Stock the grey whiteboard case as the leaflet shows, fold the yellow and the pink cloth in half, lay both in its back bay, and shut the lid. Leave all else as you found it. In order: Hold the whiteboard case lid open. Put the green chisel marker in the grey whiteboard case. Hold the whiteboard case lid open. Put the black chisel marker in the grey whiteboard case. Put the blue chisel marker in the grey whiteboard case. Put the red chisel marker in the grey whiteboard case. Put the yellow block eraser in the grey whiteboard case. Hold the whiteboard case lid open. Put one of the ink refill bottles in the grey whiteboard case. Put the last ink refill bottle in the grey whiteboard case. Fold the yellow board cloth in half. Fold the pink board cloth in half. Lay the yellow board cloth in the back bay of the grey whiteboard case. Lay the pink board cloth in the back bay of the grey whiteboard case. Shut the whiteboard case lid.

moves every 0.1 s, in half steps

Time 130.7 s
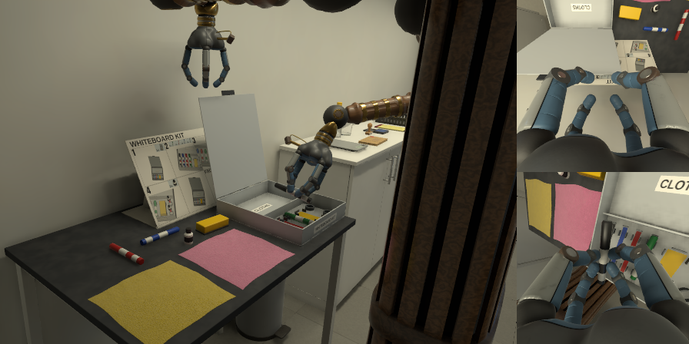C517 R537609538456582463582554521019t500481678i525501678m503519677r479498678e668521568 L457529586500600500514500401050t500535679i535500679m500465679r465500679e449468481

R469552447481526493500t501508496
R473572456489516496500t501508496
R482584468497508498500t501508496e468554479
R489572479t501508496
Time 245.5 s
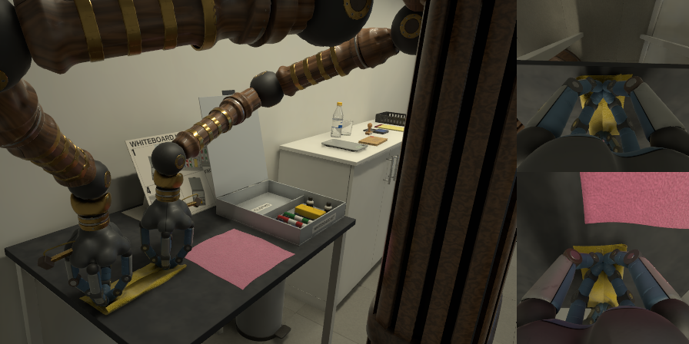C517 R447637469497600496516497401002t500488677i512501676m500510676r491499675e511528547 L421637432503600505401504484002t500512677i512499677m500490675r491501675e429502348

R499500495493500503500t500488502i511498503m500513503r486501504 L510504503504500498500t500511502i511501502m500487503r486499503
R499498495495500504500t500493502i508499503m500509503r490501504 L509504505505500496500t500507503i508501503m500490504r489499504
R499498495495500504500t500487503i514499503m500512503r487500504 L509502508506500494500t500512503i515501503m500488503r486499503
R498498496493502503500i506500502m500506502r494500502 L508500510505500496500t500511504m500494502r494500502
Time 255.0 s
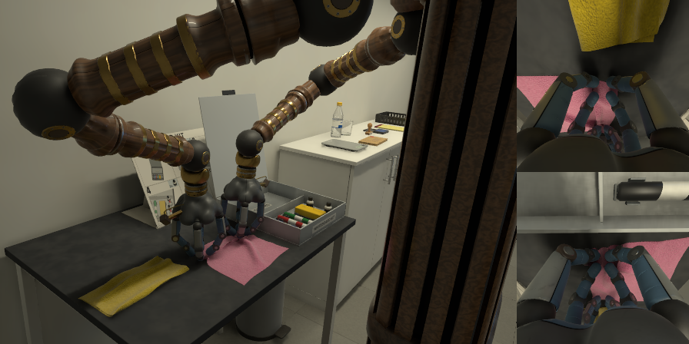C517 R493637520493599492511493401026t500476678i522500677m500522677r478500677e562522594 L467637488506600508401507489033t500526678i525500678m500473678r477500679e422525396

R499498495495500504500t500489502i513500503m500513503r487500503 L507498504505500496500t500512500i512500500m500488500r492500500
R499496495495500504500t500495501i506500502m500506502r495500501 L505498503505500496500t500509500i510500500m500497500
R497498493495500504500t500489500i512500501m500512501r491500500 L505498503505502496500t500514500i514500500m500494500r489500500
R497498493495500504500t500494500i508500500m500505500r496500500 L504496505507500497500t500510500i505500500m500498500r493500500
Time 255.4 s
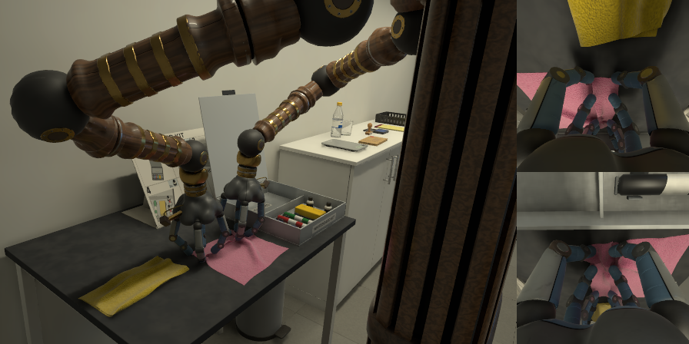C517 R492636519490599489511490401046t500467678i531499678m500532679r469500678e564522595 L468636489509599511401510490051t500537678i538500678m500466679r468500679e423526394

R497498493495500504500t500489500i513501500m500508500r492500500 L504496505507500497500t500513500i505500500m500493500r490500500
R499496495495500504500t500493501i510501501m500503500r496500500 L507496504505500496500t500510500i503500500m500493500r492500500
R499496495495500504500t500488500i514501501m500509500r491500500 L507496504505500496500t500514500i508500501m500489500r488500500
R500490496496500502500t500484500i518501500m500513500r488500500 L505490503505500496500t500513500i509500501m500489500r489500500
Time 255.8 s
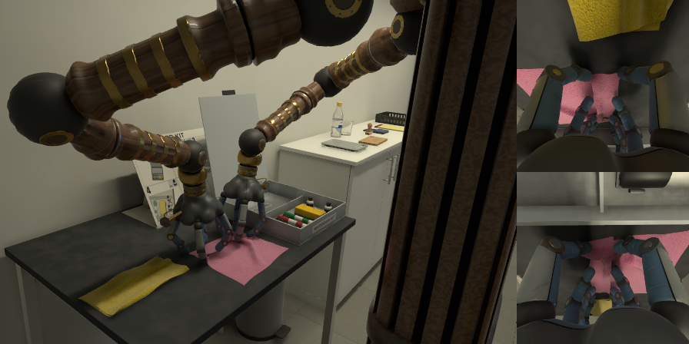C517 R491636518488598485511487402064t500456678i542500678m500539678r461500678e566523595 L469636490512598515401513491074t500551678i543500679m500457679r457500679e423526392

R499474497t500484499i518501500r488500500 L502474501m500492500
R498464499499500502500t500495500i510500500 L500462500t500499501
R496464500t500503500i498500500 L501464503t500493501
R495474501500498500500t500506501i494500501e490478506 L501474505500498500500t500492501
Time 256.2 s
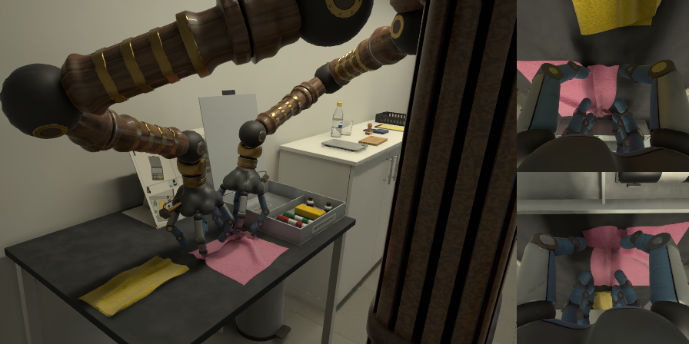C517 R490629518487598485511486402081t500449678i554500678m500549679r451500678e567520597 L469629491512598516401514490082t500552679i549500679m500451679r451500679e422523390

R497486501i494500500e489484503 L500486504
hold
Lt500499500
hold
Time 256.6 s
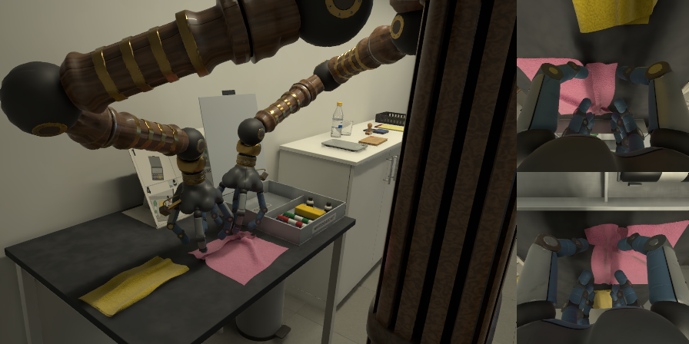C517 R490628518488598485512486402079t500451679i550500678m500549679r451500678e566518597 L469628492512598516402514490078t500549679i549500679m500451679r451500679e422522391

R508502495500502500500 L510502499500502500500
R520506491500506500500 L522508502500506500500
R527514486500506500500 L531514502500508500500
R527524486500506500500 L531522502500506500500
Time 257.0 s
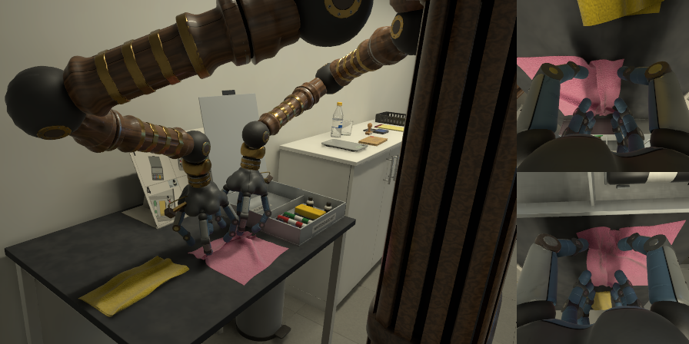C517 R494630516487598485509486401079t500451679i550500678m500549679r451500678e568520597 L473630492513598515401514494078t500549679i549500679m500451679r451500679e422524393

R523526488500506500500 L524526503500504500500
R513520494 L513522501
R504516498 L503516499
R500514500 L501512498
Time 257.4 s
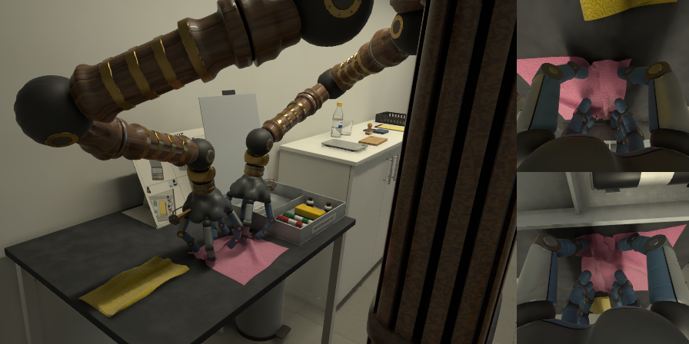C517 R496635515487598485507486401079t500451679i550500678m500549679r451500678e570524596 L475635492513598515401514495078t500549679i549500679m500451679r451500679e423528395

R503512499t500504500i496500500m500495500r504500500 L499510497499500502500t500495500i496500500m500504500r504500500
R503506502503500499500 L500506496498500503500t500496499i493500498m500506499r506500499
R506506501504500498500t500505500 L499506495496500502500t500489496i482501494m500517495r517500495
R506506501503500495500t500505500i496499500m500495500r504500500 L498506496496500502500t500482493i471501489m500527489r527500489
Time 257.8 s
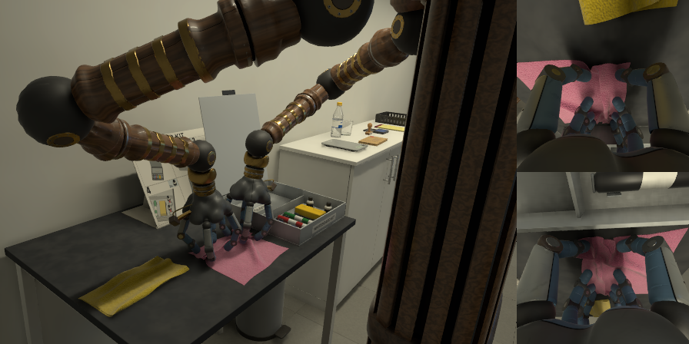C517 R496636516488598488507488401070t500455679i546501678m500544679r455500678e569525595 L475636492511599513401512495059t500541676i537500676m500462676r462500676e424528396

R506506501503500495500t500505500i492499500m500496500r508500500 L499504495496500502500t500481493i474500489m500526489r526500489
R506506501502500497500t500504500i491499500m500495500r504500500 L499502495497500505500t500486496i482500493m500518493r518500493
R508506502502500497500t500508500i489499500m500492500r507500500 L499500495497500505500t500491498i490500497m500510497r510500497
R508506502503502495500t500509500i495499500m500495500 L499500497496500502500t500494500i494500500m500506500r506500500
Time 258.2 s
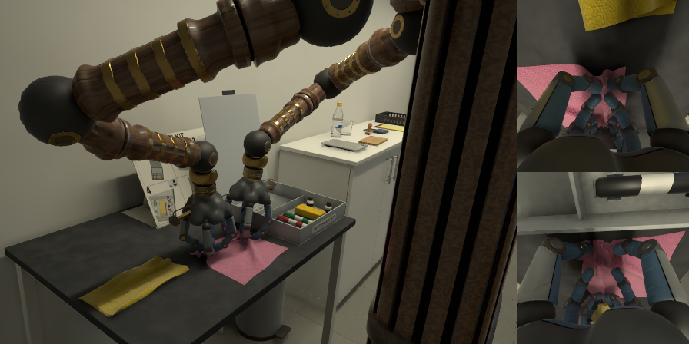C517 R497636517491599491507491401056t500462679i536501678m500538679r461500679e567524595 L474637491509599510401509495018t500523671i514500667m500485667r485500667e423528398

R508506502503502495500i493499500m500492500r509500500 L498500496496500502500t500514508i519500512m500482512r482500512
R508506502502500497500m500495500r510500500 L498500496495500504500t500510508i515500512m500485512r485500512
R509506501502500497500t500508500i492499500m500491500r511500500 L499500495495500504500t500503506i511500509m500489509r489500509
R507506500502500497500t500504500i497498499m500496499r503500499 L497502493495500504500t500494503i500500502m500500502r500500502
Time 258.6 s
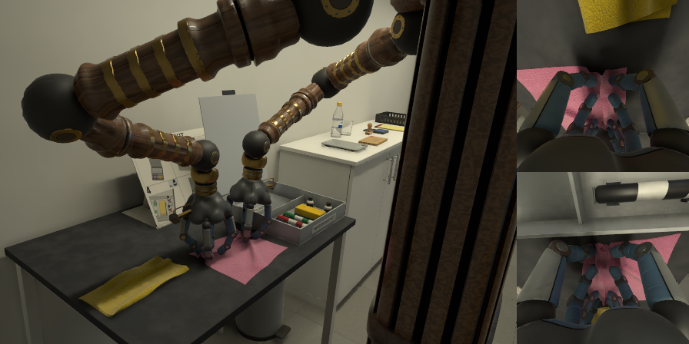C517 R498637518493600494506494400041t500470679i530502679m500530679r472500679e565524594 L473637490506600507400507494037t500527678i526499678m500471679r471500679e423527400

R506506501503500495500t500509496i486498494m500485493r512500493 L497504493495500504500t500491502i498501501m500508500r508500500
R506508501t500517492i476499488m500475487r523500487 L498506492495500504500t500497501i496501501m500506500r505500500
R508506502502500497500t500519490i474500486m500473485r526500486 L501508491496500502500t500497500i492501501m500509500r509500500
R508502502503500495500t500513494i483500491m500481490r517500491 L501508491496500502500t500502500i489501501m500512500r512500500
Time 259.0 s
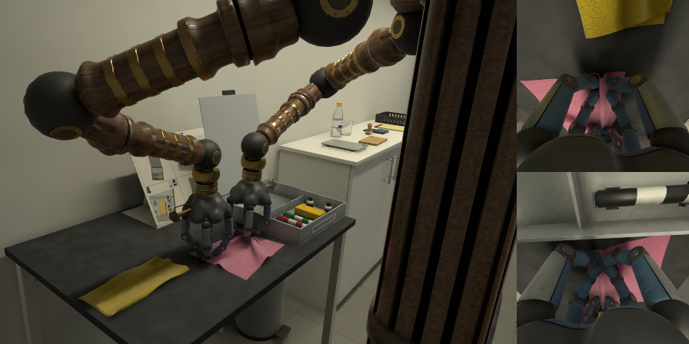C517 R499638518495600495506496400011t500484673i512501670m500514671r488500670e563524594 L472637489503600505400504495023t500521678i521499678m500478679r477500679e423526402

R505500503i489499494r511500495 L500506493496500502500t500497499i497501498m500506497r505500497
Lt500488495i487501492m500516491r515500491
R502492504503500499500t500508496m499487493r512501494 L501500498t500480490i479501484m500524483r524500483
R503476502i490499495 L503480499t500481490i478501485m500523484r523500484
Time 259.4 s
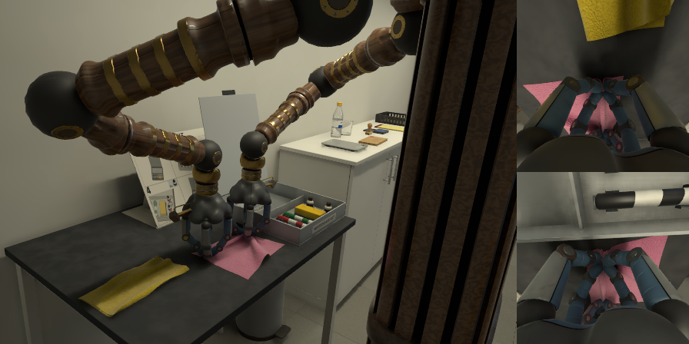C517 R499637519497600497506497400010t500484673i510501670m501513672r488499671e562523593 L472637489503600503400503495005t500513676i512497674m501488675r488501675e423526403

R503460499t500509495i490499494m499486492 L501460498i481502487r521499486
R504450498t500510495i489499494r513501493 L502450497e488468500
R503450499 L502450497e487466502
R503456499m499485491r514501492 L500456500
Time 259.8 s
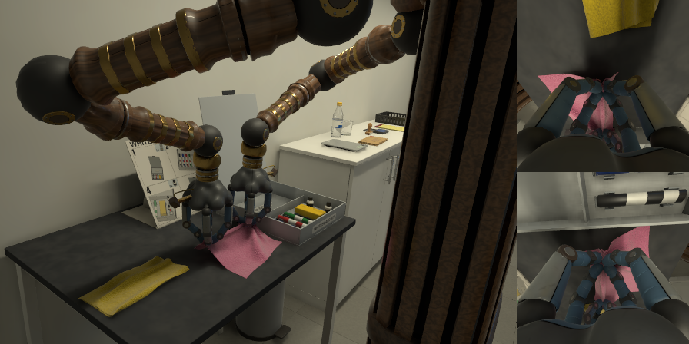C517 R499627519497600497506498400009t500484674i510501671m501513672r488500672e562518596 L472627488502600503400503494005t500512676i512497674m501488675r488501675e421520403

R500470500t500511494i488499493 L500468500
R500484500r515500492
Rm499484490 L501496498
R503500499i487499492
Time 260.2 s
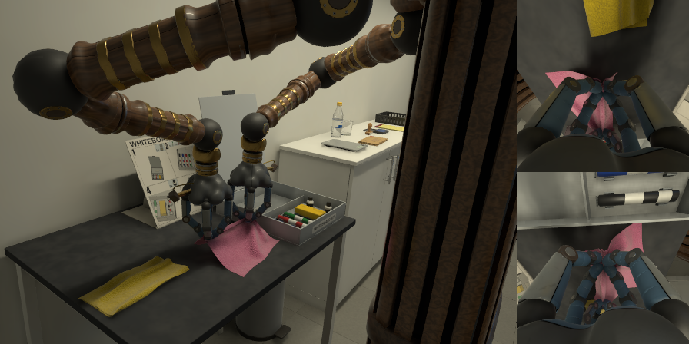C517 R499624519497600497506497400009t500484675i510501672m501513673r488500672e562515596 L472624489503600503400503494005t500512676i512497674m501488675r488501675e420518403

Rt500512493m499483490r516500491
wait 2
Ri486499491m499482489
Rr517501490
L501498498
R494486506t500513492 L492486505
R484468516e493468508 L482468515
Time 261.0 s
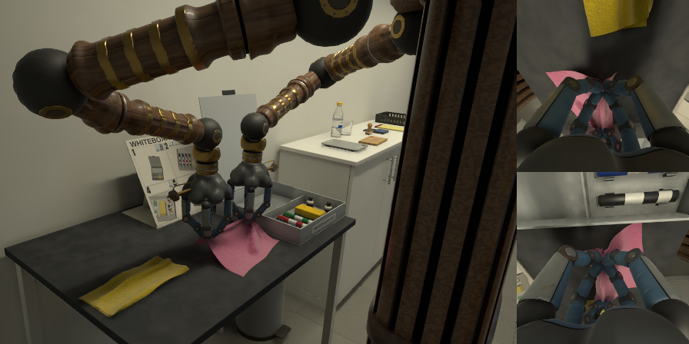C517 R498623519497600497506497400009t500484675i510501672m501512674r488499673e561515596 L471623489502600503400503494005t500512676i512497674m501488675r488501675e420517403

R469448526 L469450521
R457436530 L459436527500498500500
R449428530500498500500 L451428524500496500500
R446426528500496500500 L446426521500496500500
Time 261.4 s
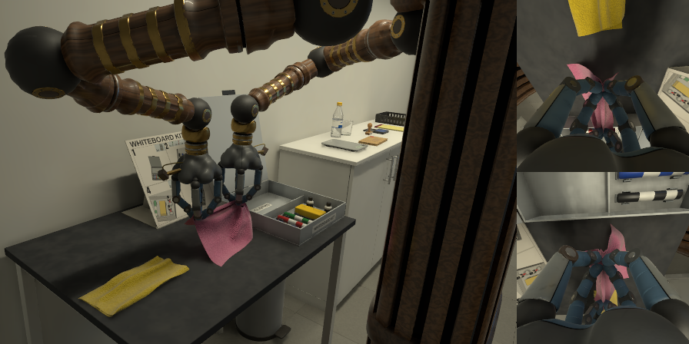C517 R489610525497600497507497400009t500484675i510501672m501512674r488499673e559505598 L463610495503600503400503493005t500512676i512497674m501488675r488501675e417509403

R444424525500494500500 L445424518500496500500
R442424524 L445424518500496500500
R444424525500496500500e474452496 L443424517500496500500e493448500
R442426526500496500500e474454494 L444426516499494502500
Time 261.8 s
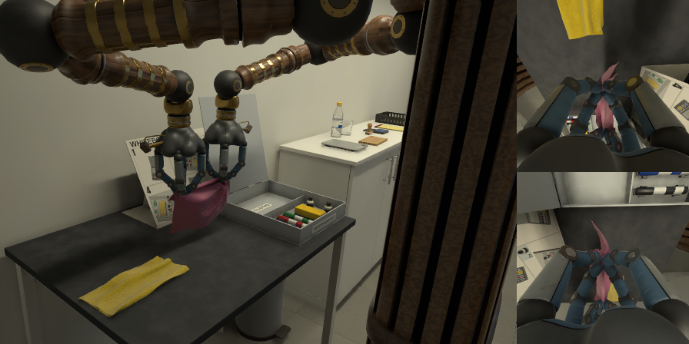C517 R477594531497600497510497401009t500484675i510501672m501513674r488499673e555494598 L451594499503600504401503490005t500512676i512497674m501488675r488501675e415498401

R455448517500496500500e478468494 L455450508499494502500
R474482505500496500500e482494491 L474482496500496500500
R501522491e491516495 L498520485
R524554479 L522552476
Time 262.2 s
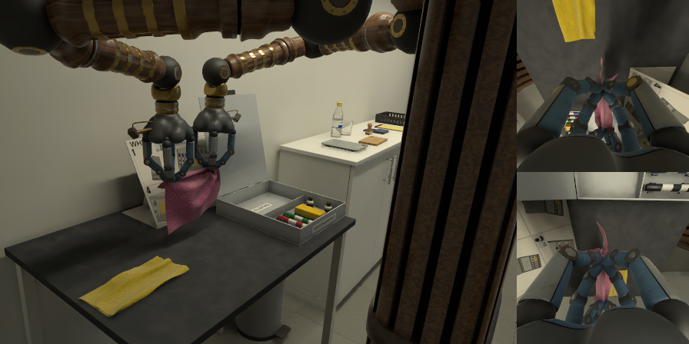C517 R470589532498600496513497401009t500484675i510501672m501513674r488500673e551491597 L445589499503600504401503487005t500512676i512497674m501488676r488500675e415494399

R539570474 L535572469
R541572473 L537572469
R543570470 L541570466
R550566467e504542493 L546566462e509538493
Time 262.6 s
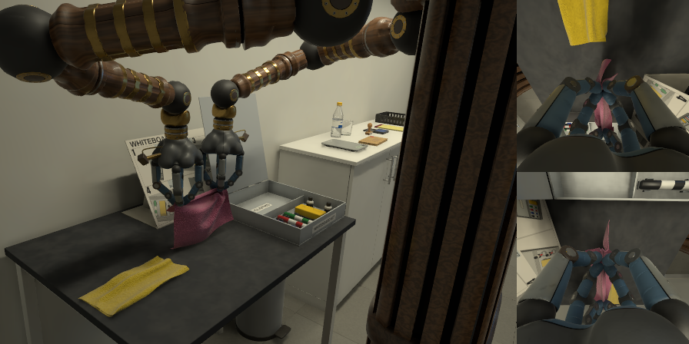C517 R477604526497600497513497401009t500484675i510501672m501513674r488500673e552501596 L452604493503600504401503487005t500512676i512497674m501488676r488500675e416504397

R557558462e506538494 L553558457
R563550456e508536495 L559550451
R566546451 L564544447
R568542452 L564540447
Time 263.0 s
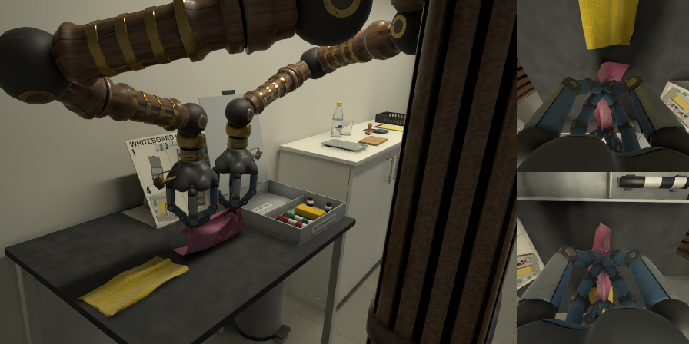C517 R489615517497600497513497401009t500484675i510501672m501513674r488500673e553509595 L464615484502600504401503487005t500512676i512497674m501488676r488500675e418512393

R571538451 L566540448
R569536450 L566536448
R560530459 L557530455
R546522469 L544522466
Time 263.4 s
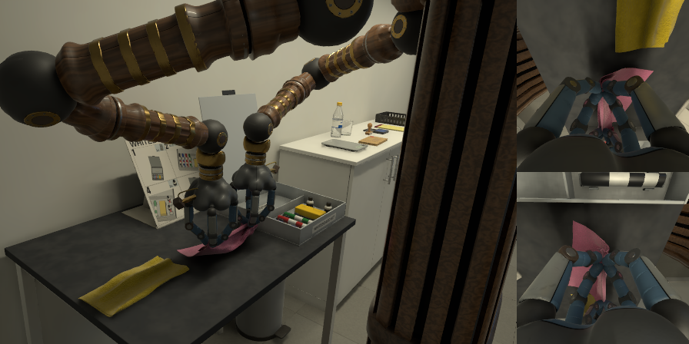C517 R502623507497600497513497401009t500484675i510501672m501513674r488500673e555517593 L477623474502600504401503487005t500512676i512497674m501488676r488500675e421520389

R529512482 L526512480
L511504490
hold
hold
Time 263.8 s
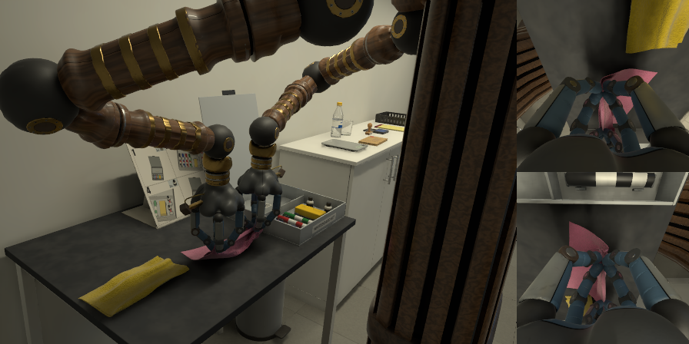C517 R505624505497600497513497401009t500484675i510501672m501513674r488500673e556519592 L481624472502600504401503487005t500512676i512497674m501488676r488500675e421521389

hold
hold
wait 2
R504502500500506500500 L489502510499506502500
R504502500500512500500 L477502526499512502500
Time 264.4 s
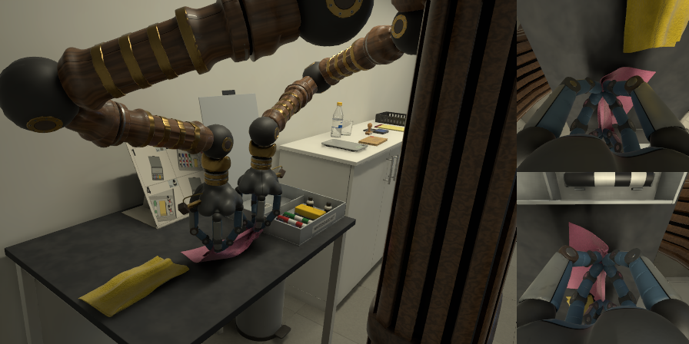C517 R505624505497600497510497401009t500484675i510501672m501513674r488500673e556520592 L479624474502600504400502490005t500512676i512497674m501488676r488500675e421521390

R502500501500520500500 L465500544500520500500
R502500501500528500500 L455498557500528500500
R502500501500528500500 L454498561500528500500
R500502500500524500500 L457502556500526500500
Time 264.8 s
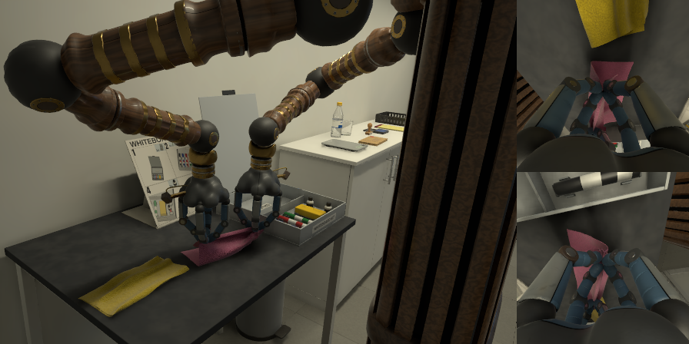C517 R505624505497600497491497400009t500484675i510501672m501513674r488500673e559524592 L469624486503600502400503509005t500512676i512497674m501488676r488500675e419515400

R495514509500516500500 L466514545500518500500
R492530514500508500500e505510499 L475528530
R503542499e500518493 L495542504
R516546481e499528486 L510548483
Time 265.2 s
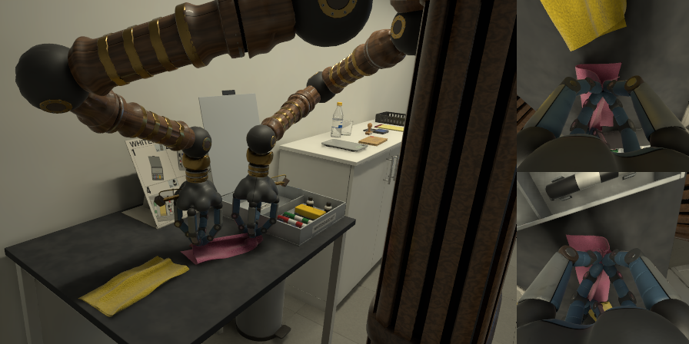C517 R504631506497600497485497401009t500484675i510501672m501513674r488500673e560528591 L466631490504600502401503515005t500512676i512497674m501488676r488500675e419516405

R519538479 L514540476
R516526484 L510528480
R513520489 L507520488
R509514493500500500500m499482488 L504512493t500487492i481503488m499521486
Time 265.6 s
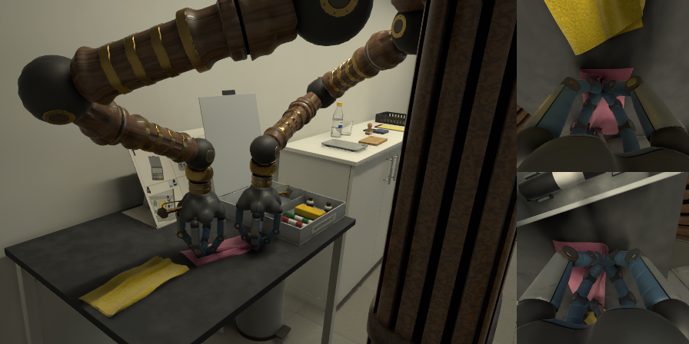C517 R506637503497600497485497401009t500484675i510501672m501512674r488500673e560532588 L469637487504600503401503515005t500512676i512497674m501487676r488500675e421520404

R504506498499500502500 L503506495500500500500t500491494i487503492m499515490r515500491
R500502500498500503500 L502502497501500498500t500502500i500503500m499502498r501500499
R499500502498500503500t500508496i492499495m499488493r511500494 L503500499504500498500t500509503i510503504m499491503r491500503
R496500502497500505500t500498500i505499502m499502500r497500501 L504500500505500496500t500509503i510503505m499491503r490499504
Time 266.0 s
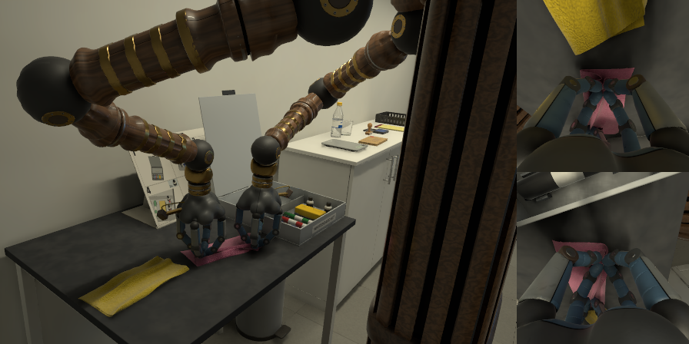C517 R506637503495600496484495401009t500484676i510501672m501513674r488500673e562533589 L469637487505600504401504515013t500517677i515499676m500484676r484501676e421521402

R496500502t500490503i515499506m499513504r486500505 L505498499503500495500t500513503i516502505m500484504r485499504
R496498502498498503500i515499507m499513505r487500506 L504498500502500497500t500509503i511502504m500493502r494500502
R493498503497498505500t500487503i519500506m499517505r483500505 L504500500502500497500t500513501i516501502m500492500r493500500
R493498503497500505500t500494502i509500503m499507502r493500502 L504500500503500495500t500508501i512501502m500499500r498500500
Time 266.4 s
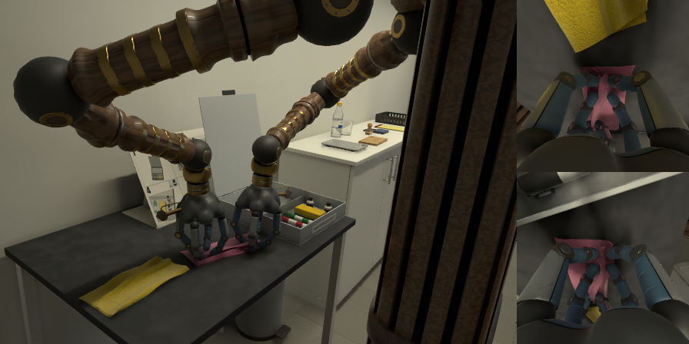C517 R504637504491599494485493401034t500474678i526500678m500527679r473500679e564532590 L470636488508599506401507515035t500528679i527501678m500473679r474500679e421521400

R496498502497500505500t500489501i512500501m500508500r492500500 L506502501t500513501i517500502m500494500r493500500
R496500502495500504500t500493502i508499501m500503500r498500500 L506500501504500498500t500509501i512500502m500497500r496500500
R496500502t500488501i513499500m500509500r493500500 L506500501505500496500t500514500i517500501m500492500r491500500
R496498502498500503500t500491501i510499501m500504500r497500500 L505502499503500495500t500509500i513499501m500495500r495500500
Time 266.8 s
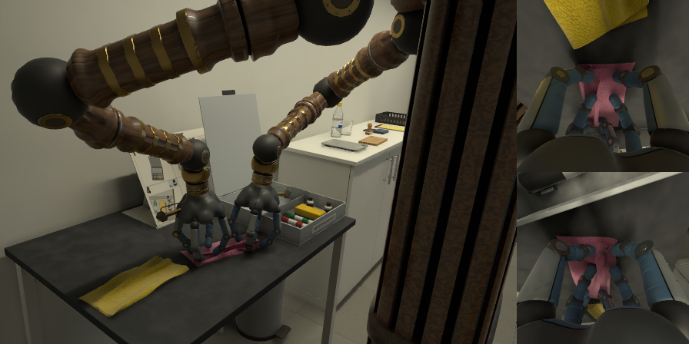C517 R503636504489599492485490402049t500465678i536500679m500533679r467500679e566532591 L470636489511599509402510516053t500540678i538501678m500467679r467500679e421521399

R495500501497500505500t500486501i514499500m500508500r492500500 L505502499503500495500t500512500i517499501m500491500r491500500
R496500502497500505500t500490501i504500500m500504500r496500500 L504500500503500495500i515499501m500493500r493500500
R495498504497500505500t500486501i508500500m500508500r491500500 L504500500t500512500i518498501m500491500r491500500
R495498504497500505500r494500500 L504500500502500497500t500509501i513499501m500493500
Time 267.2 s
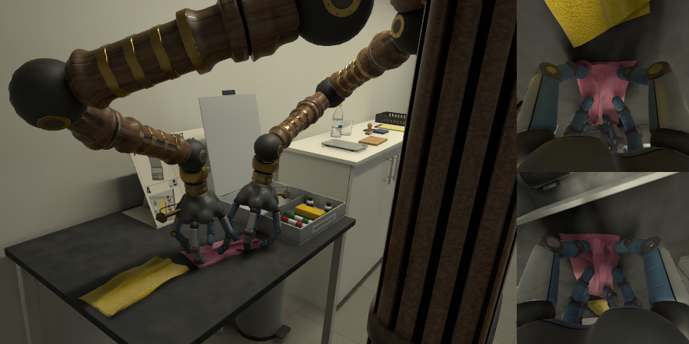C517 R501636505485598490486488402067t500454678i545500679m500540679r460500679e569532592 L471636489514599510402512516071t500549678i551500678m500458679r458500679e421522397

R495500504t500485500i508500500m500510500r490500500 Li507500501m500502500r502500500
R496500502498500503500t500490500i503500500m500506500r494500500 Lt500492499i489500498m500514496r514500496
R495500501t500486500i507500500m500510500r490500500 Lt500483496i476500494m500525491r524500491
R495500501t500489501i507500501 Lt500477493i468500490m500529487r528500487
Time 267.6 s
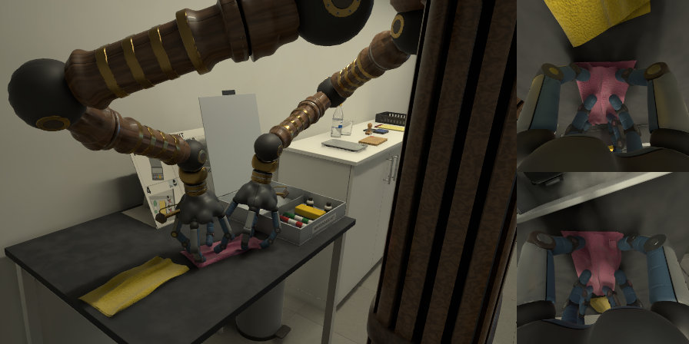C517 R500635505484598489486486402088t500443678i551500678m500550679r450500679e570532592 L471636489514598510402513516046t500540676i538500675m500474673r474500673e421522396

R493500503t500486500i511500500m500510500r490500499 Lm500519491r519500491
R495500504t500489501i511500500r493500500 Lt500509505i512500506m500476508r477500508
R495500504t500488500i514500500m500509500r491500500 Lt500515507
R495498504t500492501i512500500m500506500 L503496499m500473509
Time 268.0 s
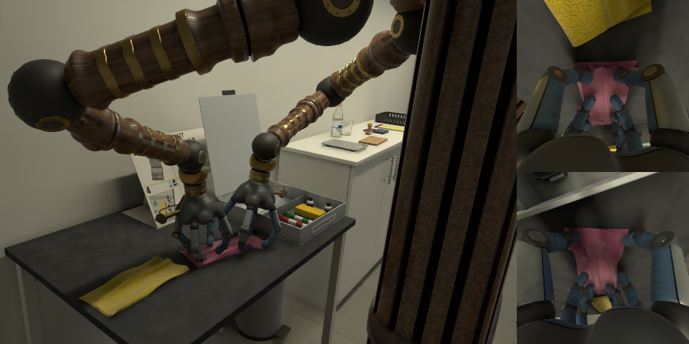C517 R498635506484598489486486402108t500432678i562500678m500559679r441500679e569531592 L471636489515598510402513516060t500541678i540500678m500461678r461500678e421522396

R496482502 L503480499
R500462500t500505500i492500499m500490498r510500498 L501460498t500503501
R503440499t500517498i475500496m500478495r522500495 L503436499t500501500
R504428498t500525496i465500492m500469491r532500491 L503426499e485454498
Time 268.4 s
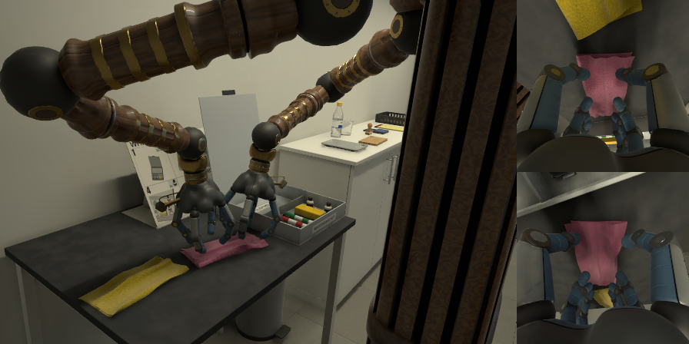C517 R498625507483598489486486402088t500440677i552500677m500547676r453500676e569527594 L471626489515598511402513516070t500545679i545500679m500456679r455500679e420517395

R503436499t500500501i504500501m500510502r490500502 L503436499e487458499
R501456498t500497502i512500503m500516504r484500504 L501452498500500500500e491470499
R501478498t500493502i518500504m500521505r479500505 L501474498
R501492498t500498500i509500501m500510501r490500501
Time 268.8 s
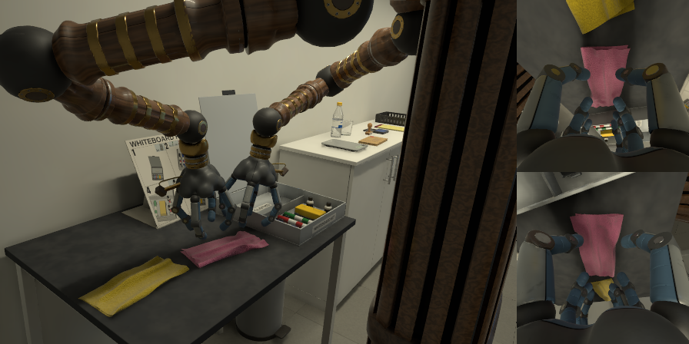C517 R498617506484598489486486402098t500440678i558500678m500558678r442500679e568522596 L471617489514598511402513516070t500545679i545500679m500456679r455500679e418510394

Ri505500501
Rt500498500
L503500499
hold
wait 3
